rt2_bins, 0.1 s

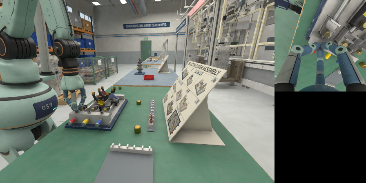R 296 -71 885, -1 -1 -100, 100 0 -1, 4, tips 0 -10 146, 8 4 146, -10 5 146. Base. Camera 646 -556 1120, -14 95 -29, 99 14 -2

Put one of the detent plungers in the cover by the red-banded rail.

0 128 128 128 128 128 128 255 128 125 130 132 130 131 123 130 131 128 128 128
